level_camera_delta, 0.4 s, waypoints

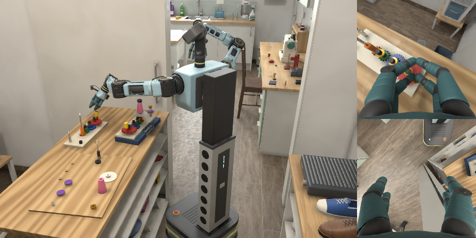R 135 582 2260, 0 100 0, -74 0 -67, 112, tips 19 -66 131, 19 66 131, -19 66 131, -19 -66 131. L -571 846 1948, -59 79 -18, -29 0 96, 0, tips 19 6 131, 19 -7 131, -19 -9 130, -19 5 130. Base. Camera 979, 0 43 90, 100 1 0

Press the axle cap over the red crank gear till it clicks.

R503500499500500500500 L499494493499534504500t500498499i500505498m500503499r500497499 B500500500
